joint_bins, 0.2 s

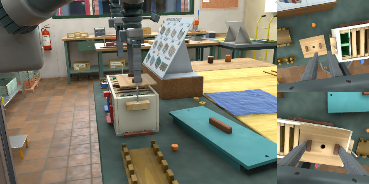R joints 118 50 -119 137 -83 73 91, 426 -234 182, 1 0 -100, -15 -99 -1, 99. L joints 115 26 -109 123 -74 72 81, 465 74 216, -1 0 -100, -17 -99 0, 27. Torso joints 756. Base. Camera 131 -1086 393, 32 90 -29, 94 -35 -3

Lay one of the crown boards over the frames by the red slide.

124 129 126 130 122 127 131 185 128 128 128 128 128 128 128 55 128 128 128 128
